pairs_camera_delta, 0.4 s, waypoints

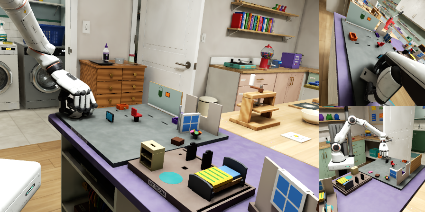R -335 42 1116, -8 96 26, 99 11 -9, 21, tips 24 37 155, 24 97 156, 9 62 106, -14 57 94, -30 56 84. Base. Camera 378, 10 -96 -26

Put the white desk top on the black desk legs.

position x=+0 y=-2 z=+0 rotation rx=+0.0 ry=+0.5 rz=+0.1 grip=-4 thumb thumb_x=+0 thumb_y=+2 thumb_z=-2 index index_x=+0 index_y=-3 index_z=-2 middle middle_x=+0 middle_y=-1 middle_z=-5 ring ring_x=+0 ring_y=+0 ring_z=-4 little little_x=+1 little_y=+0 little_z=-4 | base forward=+0 left=+0 turn_left=+0.0
